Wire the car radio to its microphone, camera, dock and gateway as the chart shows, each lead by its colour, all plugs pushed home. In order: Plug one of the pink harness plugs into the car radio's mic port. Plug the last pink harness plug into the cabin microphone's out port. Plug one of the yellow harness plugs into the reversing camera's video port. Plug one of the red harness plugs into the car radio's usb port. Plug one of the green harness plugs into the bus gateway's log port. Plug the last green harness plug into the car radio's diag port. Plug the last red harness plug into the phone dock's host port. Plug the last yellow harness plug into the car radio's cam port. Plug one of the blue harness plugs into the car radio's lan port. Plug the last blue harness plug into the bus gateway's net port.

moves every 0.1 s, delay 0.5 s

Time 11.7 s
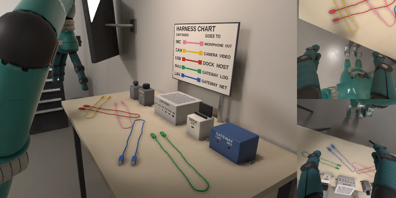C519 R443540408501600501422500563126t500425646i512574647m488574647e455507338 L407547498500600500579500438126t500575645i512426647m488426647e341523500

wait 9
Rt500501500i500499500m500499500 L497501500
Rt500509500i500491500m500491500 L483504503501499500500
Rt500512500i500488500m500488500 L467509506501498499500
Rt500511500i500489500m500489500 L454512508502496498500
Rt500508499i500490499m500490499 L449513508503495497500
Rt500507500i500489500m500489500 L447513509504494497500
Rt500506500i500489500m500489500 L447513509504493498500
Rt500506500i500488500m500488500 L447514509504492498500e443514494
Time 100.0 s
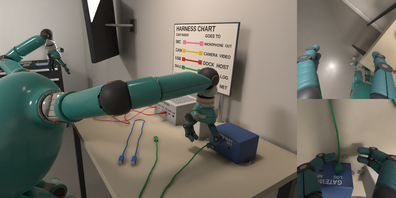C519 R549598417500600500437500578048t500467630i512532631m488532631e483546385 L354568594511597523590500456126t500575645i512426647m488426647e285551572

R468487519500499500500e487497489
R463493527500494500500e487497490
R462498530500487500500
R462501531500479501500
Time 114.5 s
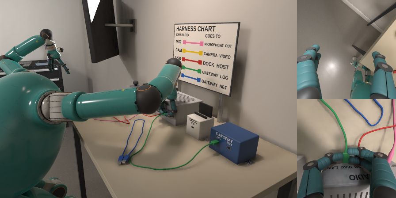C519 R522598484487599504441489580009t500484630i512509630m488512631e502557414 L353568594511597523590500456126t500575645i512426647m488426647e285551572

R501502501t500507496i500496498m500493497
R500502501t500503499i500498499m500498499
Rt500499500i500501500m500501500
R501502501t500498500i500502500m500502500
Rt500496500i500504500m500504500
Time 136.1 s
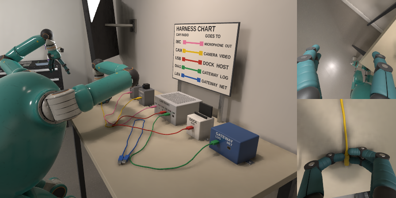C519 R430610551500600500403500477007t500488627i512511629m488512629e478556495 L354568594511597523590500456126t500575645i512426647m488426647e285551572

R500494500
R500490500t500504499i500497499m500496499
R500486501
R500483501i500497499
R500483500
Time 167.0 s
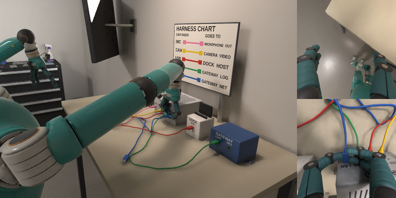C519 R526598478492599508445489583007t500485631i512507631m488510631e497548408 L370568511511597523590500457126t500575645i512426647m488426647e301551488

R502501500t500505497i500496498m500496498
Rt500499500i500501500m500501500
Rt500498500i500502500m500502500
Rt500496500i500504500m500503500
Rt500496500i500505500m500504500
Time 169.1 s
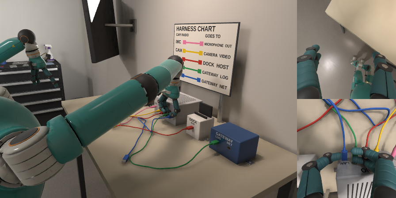C519 R523593477493599508445490583021t500481630i512518630m488520632e499543404 L370568511511597523590500457126t500575645i512426647m488426647e301551488

hold
Rt500499500
hold
hold
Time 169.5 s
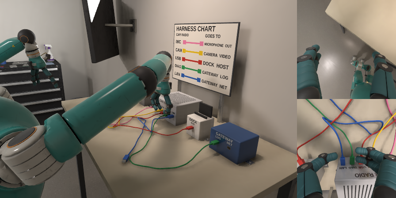C519 R516590475500600501449499586042t500470630i512529631m488529631e497539403 L370568511511597523590500457126t500575645i512426647m488426647e301551488

hold
R496496509503500500500t500498503i500505506m500505506
R492492518506500499500t500494510i500509515m500509515
R490491523508499498500t500482515i500516514m500517514
R491493523509499497500t500475512i500525509m500525509
R491496524511499498500t500472507i500524504m500524504
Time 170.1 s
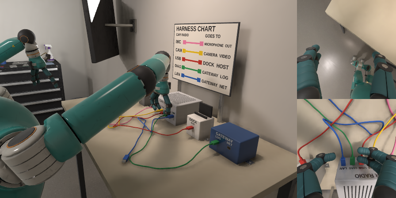C519 R516591475500600500449500586047t500467630i512532631m488531631e497539404 L370568511511597523590500457126t500575645i512426647m488426647e301551488

R491497523511499498500t500478503i500522502m500522502
R493499518509500498500t500485500
R494500514507500498500t500491499i500509499m500509499
R497500507
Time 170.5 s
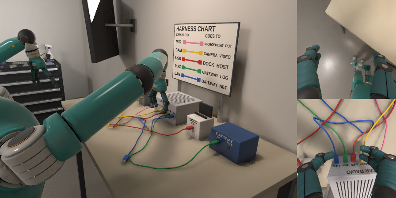C519 R513588482501600507449494586065t500460639i512542643m488542643e495538406 L370568511511597523590500457126t500575645i512426647m488426647e301551488

hold
hold
hold
hold
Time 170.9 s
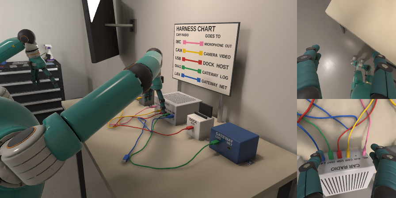C519 R510587491504598522448484584123t500429647i512570647m488570648e494537406 L370568511511597523590500457126t500575645i512426647m488426647e301551488

R501507501
R502513501
R502516501
R502513501
R502508501
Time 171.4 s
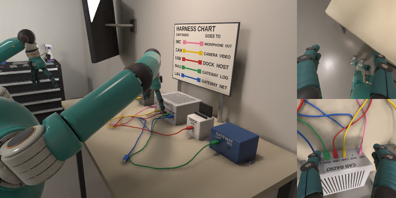C519 R509587493505597525448481583126t500425646i512574646m488574647e494537405 L370568511511597523590500457126t500575645i512426647m488426647e301551488

R503503502
R504501502
R504500502
R504500502
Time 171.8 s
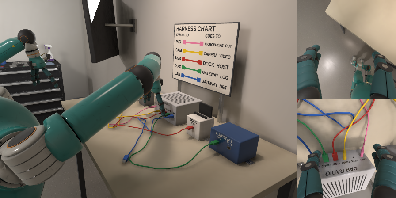C519 R509591494505597525447482583126t500425646i512574646m488574647e495539406 L370568511511597523590500457126t500575645i512426647m488426647e301551488

R504500503
hold
R503500502501499500500
hold
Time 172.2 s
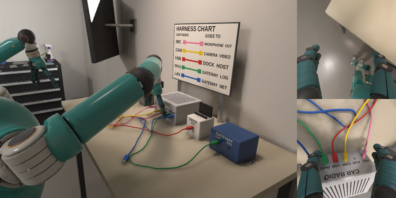C519 R511593494505597525448482583126t500425646i512574646m488574647e495541407 L370568511511597523590500457126t500575645i512426647m488426647e301551488

Rt500502501
hold
Rt500503501
hold
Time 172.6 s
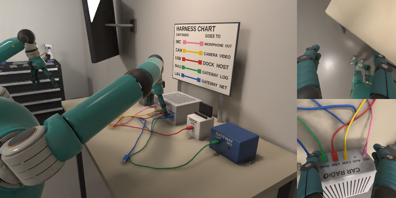C519 R512593495505597525448482583126t500424645i512574646m488574647e494542408 L370568511511597523590500457126t500575645i512426647m488426647e301551488

hold
R497500499t500503501
R494500497
R492497497t500503501
R493493497
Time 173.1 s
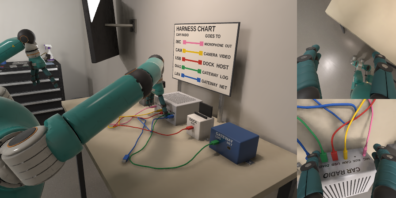C519 R512593495505597525448481583126t500424645i512574646m488574647e494542408 L370568511511597523590500457126t500575645i512426647m488426647e301551488

R495490497t500499500
R496487497
R496484495
R494483491t500504500i500495500m500496500
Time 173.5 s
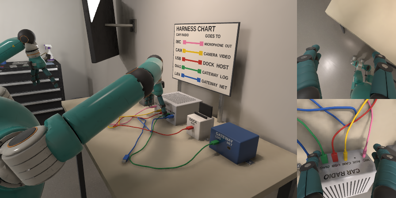C519 R511593494505597525447481583126t500425645i512574646m488574647e495541407 L370568511511597523590500457126t500575645i512426647m488426647e301551488

R492485485499497500500t500512500i500487500m500488500
R490489480499492500500m500488500e508485479
R490494477499485500500t500510500i500488500m500489500
R490497475498478500500t500507500i500495500m500496500
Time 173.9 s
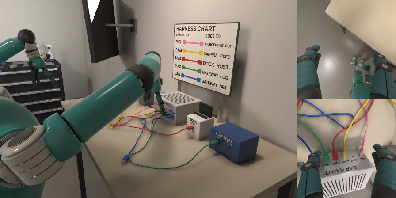C519 R508587493505597526447481583126t500425646i512574646m488574647e495537404 L370568511511597523590500457126t500575645i512426647m488426647e301551488

R490500475497469500500t500506500i500495500m500496500
R490501476497462500500t500501500i500498500m500498500
R490502476496458499500t500506502i500489501m500490501
R490502476496455499500t500501499i500499500m500497500
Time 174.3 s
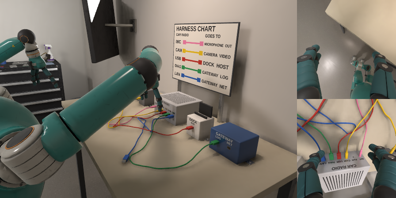C519 R504582485502597525437482576106t500437646i512560647m488561647e499531396 L370568511511597523590500457126t500575645i512426647m488426647e301551488

R489502476497453499500t500505500i500495500m500495500
R489502477498453498500t500515499i500490500m500489500
R489502476498454497500t500499499i500503499m500502499e505503492
R488503476498454497500i500506500e504501492
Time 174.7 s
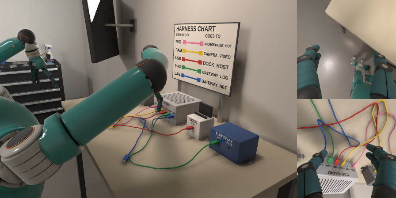C519 R501582475493598521410485542098t500442646i512556647m488558647e503532390 L370568511511597523590500457126t500575645i512426647m488426647e301551488

R488503477499453497500e504501491
R488504477500453497500i500504500m500504500
R488504477501454497500
R487504477501454497500
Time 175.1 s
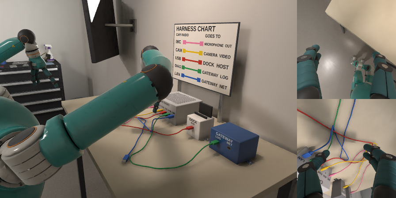C519 R495584463487599508406490467078t500452646i512547647m488548647e508535385 L370568511511597523590500457126t500575645i512426647m488426647e301551488

R487504477501454497500
R487504477502454498500e506503486
R487504477502454499500e506503484
R487504477503453499500e506505485
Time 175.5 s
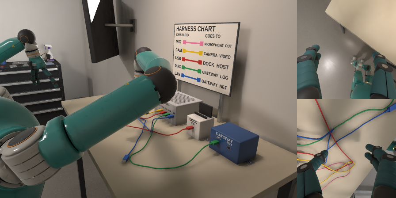C519 R490585453490599500449494414094t500444645i512555647m488556647e510537381 L370568511511597523590500457126t500575645i512426647m488426647e301551488

R489505479503453500500e507507485
R490505481503454500500e506507486
R491505484503456501500e506508487
R492506485503459501500e505509489
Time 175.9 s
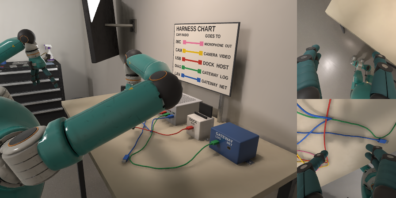C519 R485587444495600498506498400095t500444645i512555647m488556647e512538376 L370568511511597523590500457126t500575645i512426647m488426647e301551488

R494506488502466501500e504507491
R495507490501473502500
R497507494501482502500
R498508497501489501500
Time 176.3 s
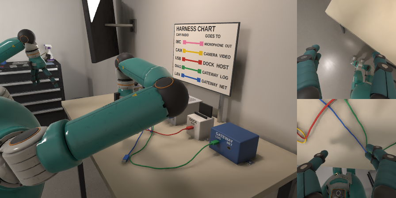C519 R481589435497600500569502428095t500444645i512555647m488556647e515540370 L370568511511597523590500457126t500575645i512426647m488426647e301551488

R499506499500495500500
R500505500
R500503500
R500501500500500500500
